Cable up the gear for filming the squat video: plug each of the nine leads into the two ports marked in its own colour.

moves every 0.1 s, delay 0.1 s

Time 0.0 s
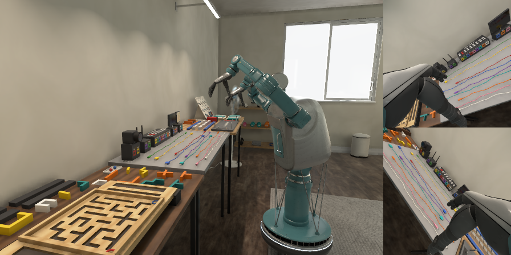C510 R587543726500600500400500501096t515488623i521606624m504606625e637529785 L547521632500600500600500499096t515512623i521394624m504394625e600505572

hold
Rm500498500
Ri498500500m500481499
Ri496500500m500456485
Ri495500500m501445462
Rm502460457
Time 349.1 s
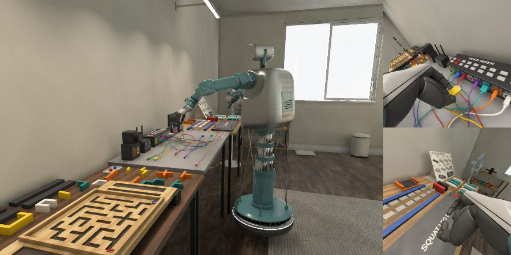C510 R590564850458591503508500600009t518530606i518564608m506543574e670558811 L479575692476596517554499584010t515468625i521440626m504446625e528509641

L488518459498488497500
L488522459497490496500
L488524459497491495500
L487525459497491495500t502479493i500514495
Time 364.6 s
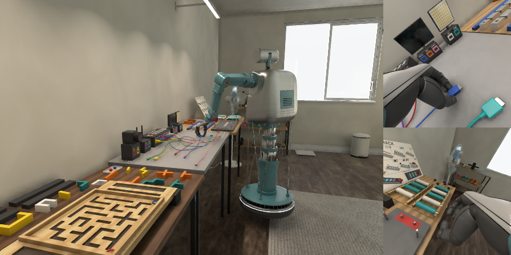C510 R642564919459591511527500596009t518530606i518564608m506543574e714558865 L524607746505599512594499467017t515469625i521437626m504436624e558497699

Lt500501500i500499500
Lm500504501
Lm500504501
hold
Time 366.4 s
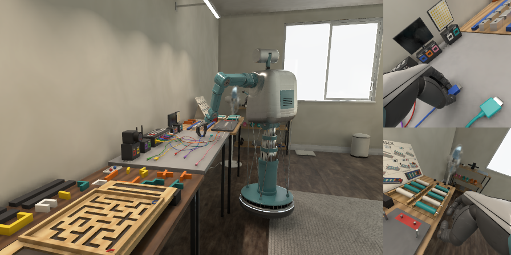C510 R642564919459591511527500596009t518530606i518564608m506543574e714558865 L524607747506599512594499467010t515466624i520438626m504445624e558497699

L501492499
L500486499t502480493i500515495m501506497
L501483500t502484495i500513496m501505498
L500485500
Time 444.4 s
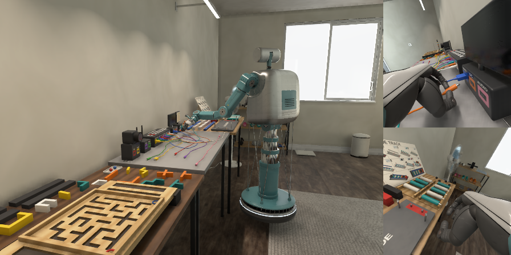C510 R640564901459591511527500596009t518530606i518564608m506543574e712558848 L483603759446582483511527596000t520465606i521444609m506455561e571561751

Li499510493m500500501
hold
hold
hold
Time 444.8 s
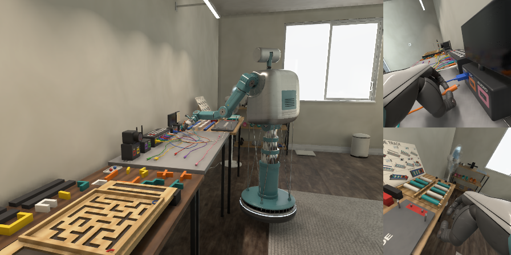C510 R640564902459591511527500596009t518530606i518564608m506543574e712558848 L483603759446582483511527596000t520465606i519444608m506454562e571561751

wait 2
L498500501500502500500
L495500501500504500500
L492501501499505499500
L490501501499506499500
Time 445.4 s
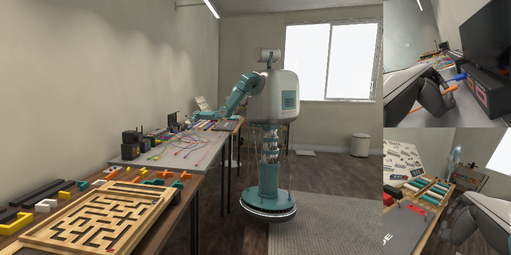C510 R640564901459591511527500596009t518530606i518564608m506543574e712558848 L481603760446583485516527595000t520465606i519444608m506454562e570561750

L489501502499507499500
L490501502499507499500
L491501502500504499500
L493500502500502499500
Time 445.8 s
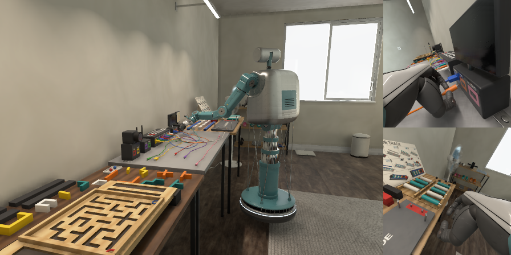C510 R640564901459591511527500596009t518530606i518564608m506543574e712558848 L476604761446583489524528593000t520465606i519444608m506454562e568560749

L495499502500502500500
L496497501500502500500
L497497500500503500500
L497496501501503500500
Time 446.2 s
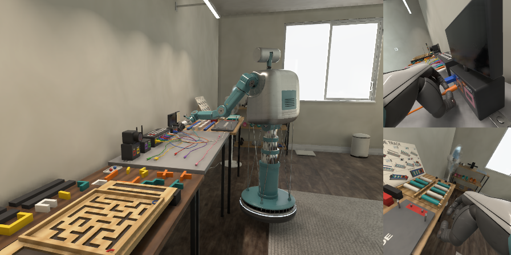C510 R640564901459591511527500596009t518530606i518564608m506543574e712558848 L475603761446584491528528592001t519465606i519444608m506454562e568559748

L497497501501502500500t500488494i502511493
L496498501t501486492i503513491
L497499502500501501500t502485491i502516489
L498500503t504483490i501519486
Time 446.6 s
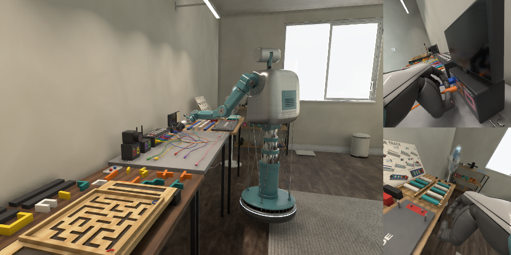C510 R640564901459591511527500596009t518530606i518564608m506543574e712558848 L474602761445583492529528592000t517464606i519444609m506454562e568559748

Lt505481488i504520485
Lt505480488
hold
hold
L498500501t505476483i506524480
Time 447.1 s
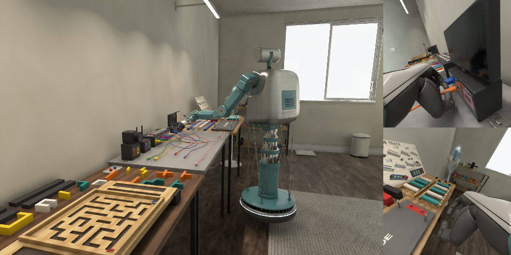C510 R640564901459591511527500596009t518530606i518564608m506543574e712558848 L474602761445583492530528591000t517464606i518444609m506454562e568559748

L497499501501499501500t505475482i506524479
L496499501501498502500t506474482i507526479
L494499502
L494498502500499502500i507526478
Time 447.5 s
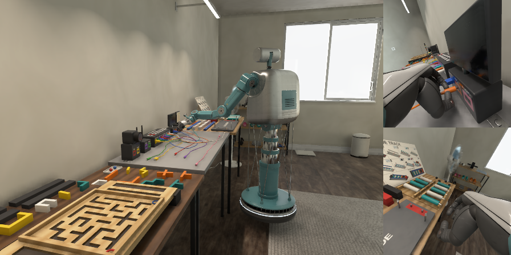C510 R640564901459591511527500596009t518530606i518564608m506543574e712558848 L474602761444583492528528592000t517464606i518444609m506454562e567559749

L493497502
L492497503501499502500
L491497503
L492497503501499502500
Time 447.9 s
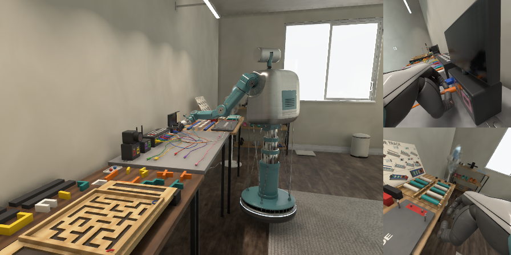C510 R641564901459591511527500596009t518530606i518564608m506543574e712558848 L473602762443582492526528593000t516464606i518444609m506454562e566558750

L492497502
hold
hold
Lt505474480
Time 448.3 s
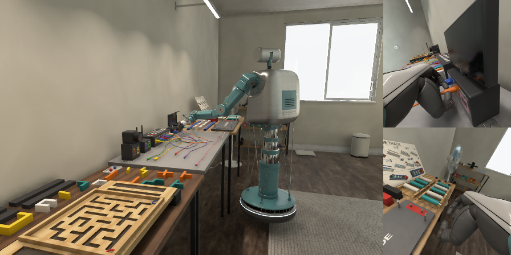C510 R640564901459591511527500596009t518530606i518564608m506543574e712558848 L472602762442581491525528593000t516464606i518444609m506454562e566557750

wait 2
L496498501t503485492i503515491
L498499500t501500500i500501500
L499499500t500501500i500499500
Lt500502500
L500500500t501502500i500498500
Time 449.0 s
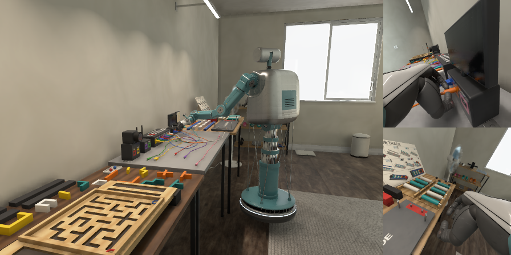C510 R640564902459591511527500596009t518530606i518564608m506543574e712558848 L472602762442581492525528593002t516466607i518443609m506454562e566558750

L501498500t501503500i500497499
L503495499t501507501i499492499m500501504
L506491498t501504500i499494499m500501506
L510486497t501501500m500500506
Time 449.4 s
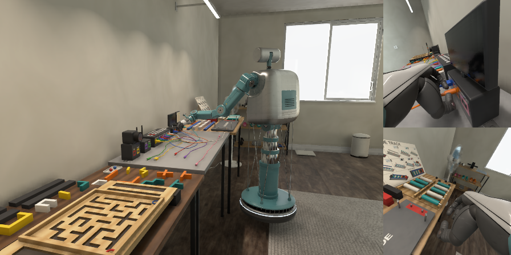C510 R640564902459591511527500596009t518530606i518564608m506543574e712558848 L473600762442581492525528593009t517471607i518437608m506455565e567559749

L515482497501502500500m500500506
L520479495502505499500m500501505
L524476492503507499500m500501504
L526476491505510498500m500500502
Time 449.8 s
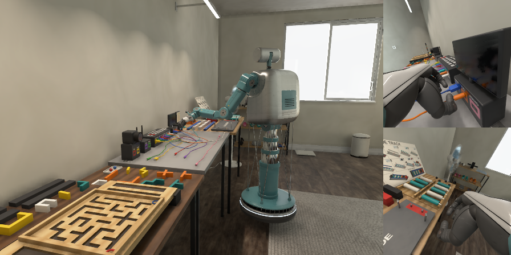C510 R640564902459591511527500596009t518530606i518564608m506543574e712558848 L481591759442582498531525592009t517470607i517435608m506456572e575565740

L527477492507513498500m500500502
L527478492507515497500
L527480492507515496500
L527481492507516496500
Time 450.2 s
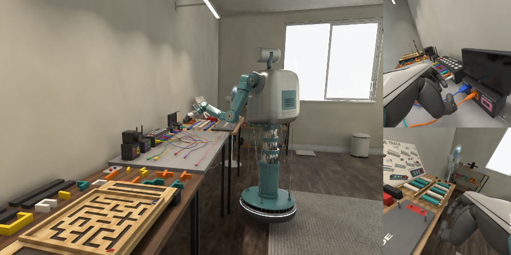C510 R640564901459591511527500596009t518530606i518564608m506543574e712558848 L492583757447583515548515586009t517470607i517435608m506456574e585569726

L526482492507515496500e517500467
L523484493506513496500
L520487494505511496500
L514491496503508497500
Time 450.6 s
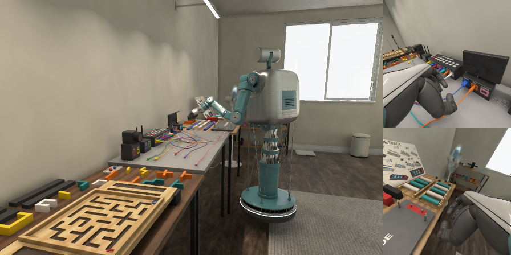C510 R640564901459591511527500596009t518530606i518564608m506543574e712558848 L502575754457584533566504575009t517470607i517435608m506456574e591569714

L509495498502506498500
L504498499
L501499500
hold
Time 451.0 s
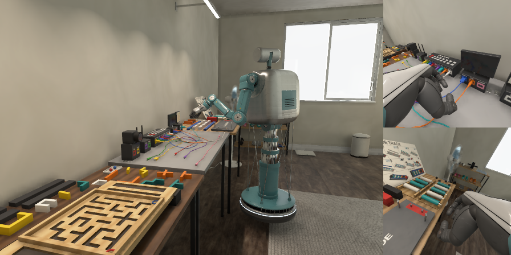C510 R640564901459591511527500596009t518530606i518564608m506543574e712558848 L506573754461584538571500570009t517470607i517435608m506456574e593568711

hold
B501499500
B505495500
B512487500
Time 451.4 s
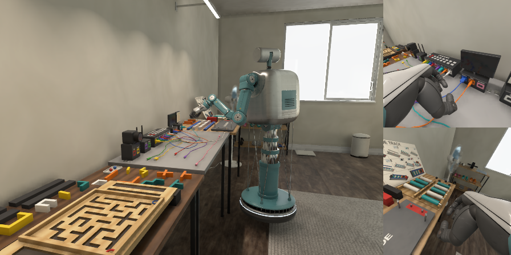C510 R640564902459591512527500596009t518530606i518564608m506543574e712558849 L506573755461584538571500571009t517470607i517435608m506456574e593568713

B520477501
B528468502
B534462502
B538458502
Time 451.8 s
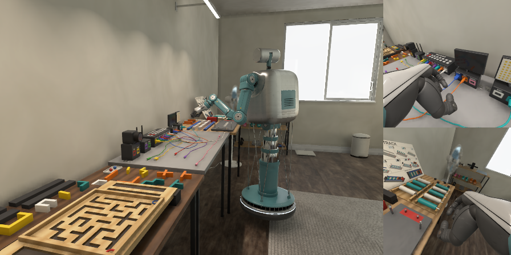C510 R644564919459591511527500596009t518530606i518564608m506543574e716558866 L511573771461584538571500571009t517470607i517435608m506456574e597568729

B541455502
L500500500 B541454502
B540456502
B536459502
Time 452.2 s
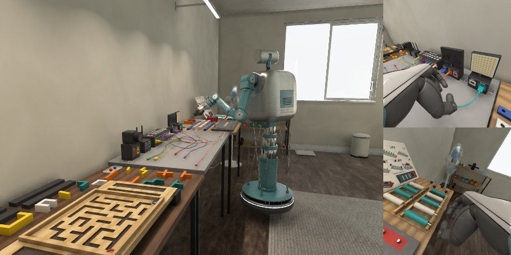C510 R650564946459591511526500596009t518530606i518564608m506543574e721558893 L517573797461584538570501571009t517470607i517435608m506456574e604568755

B531465502
B525472501
B518480501
B510489500
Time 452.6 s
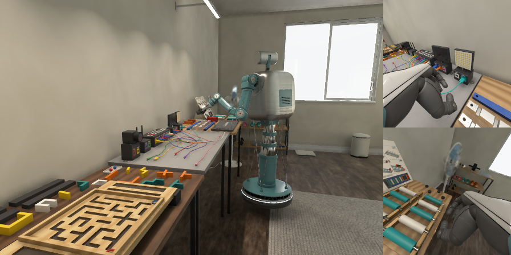C510 R653564962459591511526500597009t518530606i518564608m506543574e725558910 L521573812461584538570501572009t517470607i517435608m506456574e608568772

hold
hold
hold
hold
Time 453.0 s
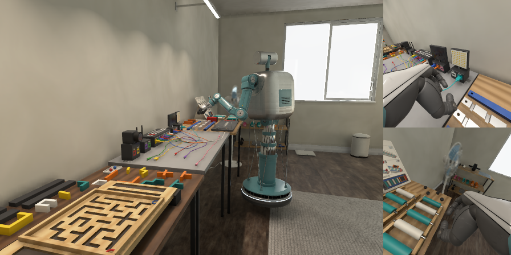C510 R653564963459591511526500597009t518530606i518564608m506543574e726558911 L521573814461584538570500572009t517470607i517435608m506456574e608568773

hold
hold
hold
L500501499
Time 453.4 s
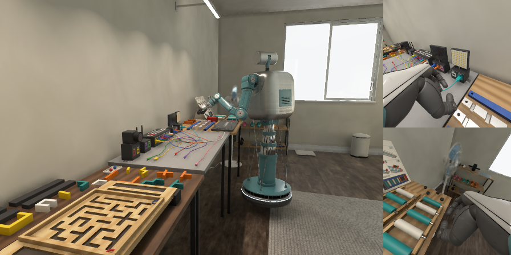C510 R653564964459591511526500597009t518530606i518564608m506543574e726558911 L521573814461584538570500572009t517470607i517435608m506456574e608568773

L501504496500501498500
L502511489499503495500e507500496
L504519479498504493500e513501493
L508525469499506491500e519500489
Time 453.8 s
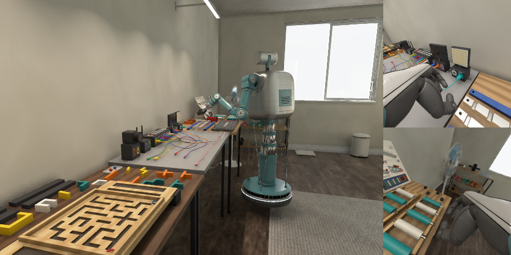C510 R653564964459591511526500597009t518530606i518564608m506543574e726558911 L522577811466586538572498570009t517470607i517435608m506456574e611568771

L511529460499507489500e524499486
L515529450500507489500e528496484
L520527441501507490500e532494482
L523521434501507493500e534492481
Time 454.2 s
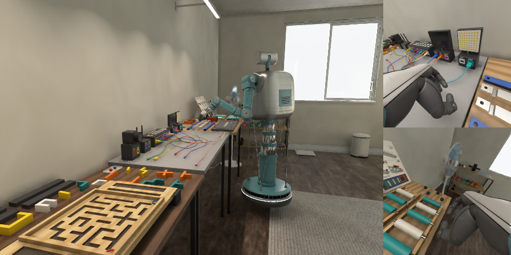C510 R653564964459591511526500597009t518530606i518564608m506543574e726558911 L528589792483590540577487562009t517470607i517435608m506456574e623567765

L526513428501506497500e536490480
L528504424501504500500e536487481
L530494424499503504500e535485483
L529486427498501506500e533484485
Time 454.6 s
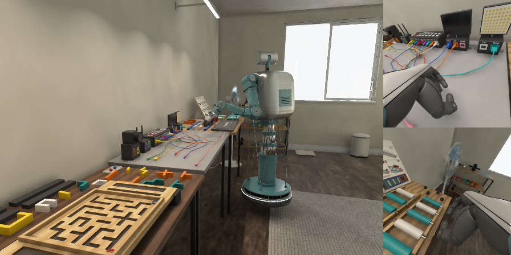C510 R653564964459591511526500597009t518530606i518564608m506543574e726558911 L540593761490590543581483556009t517470607i517435608m506456574e638561756

L528481433496500507500e529484488
L525478442495500508500e525485490
L521479454495499507500e520488493
L515483468496499505500e514491495
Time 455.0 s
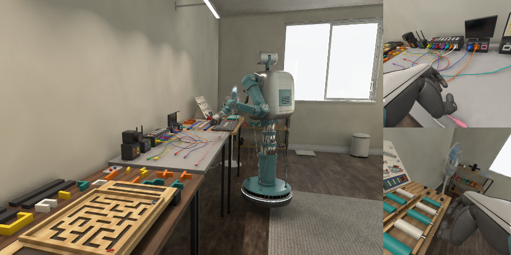C510 R654564964459591511526500597009t518530606i518564608m506543574e726558911 L552584732479590537583497556009t517470607i517435608m506456574e649555752

L508490483497499503500e507495498
L503497494
L501500499500500500500
hold
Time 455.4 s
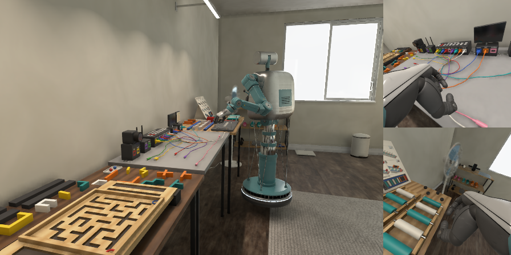C510 R653564964459591511526500597009t518530606i518564608m506543574e726558911 L554581727476591535582500557009t517470607i517435608m506456574e651554751

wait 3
L499500500
hold
L500500499
hold
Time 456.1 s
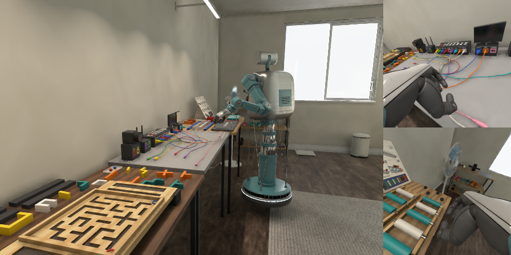C510 R653564964459591511526500597009t518530606i518564608m506543574e726558911 L554581727476591535582500557009t517470607i517435608m506456574e651554751

hold
L500501500t500501500
L500502500500502501500t500503500i500498500
L500503500501504501500
L500506500502507501500
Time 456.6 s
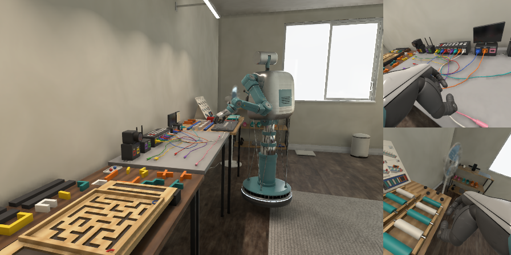C510 R653564964459591511526500597009t518530606i518564608m506543574e726558911 L554582727476590536584500554012t517473607i517434608m506456574e651553751

L499508500503511501500
L499511499503514502500
L499512499504516502500
L500514500504517502500
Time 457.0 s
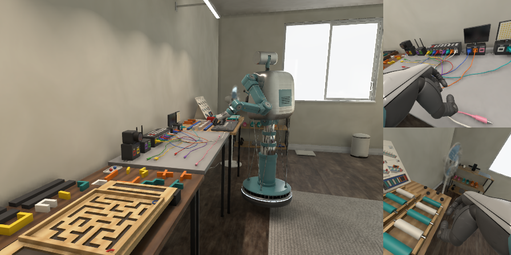C510 R653564964459591511526500597009t518530606i518564608m506543574e726558911 L554586727482588544593500537013t518473607i517433608m506456574e648552747

L500513500504517501500
L500514500505517501500
L499514499505517501500
L499514500505517501500
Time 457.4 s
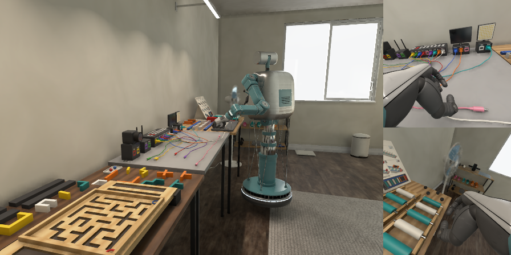C510 R653564964459591511526500597009t518530606i518564608m506543574e726558911 L554593728494584555600500510013t518473607i517433608m506456574e640550743

L499513500504517500500
L499513500504517500500
L499513500504517499500
L499512500504515499500
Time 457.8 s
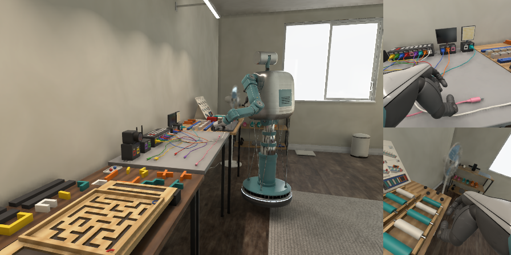C510 R653564964459591511526500597009t518530606i518564608m506543574e726558911 L554598728509580560599500485013t518473607i517433608m506456574e627548739

L499509500503512499500
L500506500502509500500
L500504500501506500500
hold
